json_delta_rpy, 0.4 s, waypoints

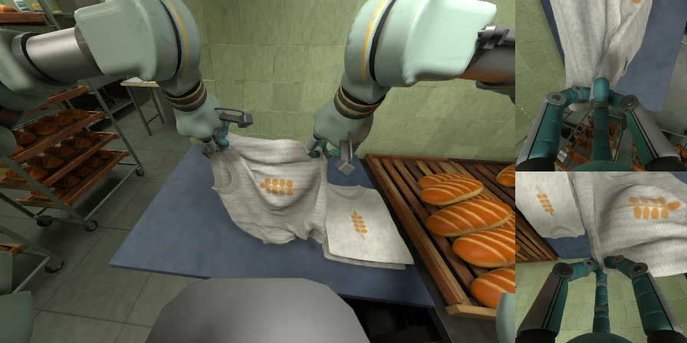R 434 -149 420, 45 -4 -89, 58 77 26, 4, tips 0 -10 146, 11 6 146, -6 4 148. L 460 102 420, 45 -5 -89, -86 -28 -42, 20, tips 0 -3 143, 13 -14 144, 27 16 123. Base. Head 0 42. Camera 110 0 651, 74 0 -67, 0 -100 0

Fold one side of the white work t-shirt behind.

{"right": {"position": {"x": -7.5, "y": 1.4, "z": 35.4}, "rotation": {"roll": 0.5, "pitch": -2.6, "yaw": -1.5}, "grip": 0.29, "thumb": {"thumb_x": 0.0, "thumb_y": 30.3, "thumb_z": -21.9}, "index": {"index_x": -36.0, "index_y": -20.0, "index_z": -32.9}, "middle": {"middle_x": 39.0, "middle_y": -23.3, "middle_z": -39.6}}, "left": {"position": {"x": -7.5, "y": 1.2, "z": 36.5}, "rotation": {"roll": 0.9, "pitch": -2.5, "yaw": -2.4}, "grip": 0.23, "thumb": {"thumb_x": 0.0, "thumb_y": -18.7, "thumb_z": -16.9}, "index": {"index_x": -29.8, "index_y": 24.0, "index_z": -24.5}, "middle": {"middle_x": 0.4, "middle_y": -0.3, "middle_z": 0.0}}, "base": {"forward": -0.1, "left": -0.2, "turn_left": 0.0}}
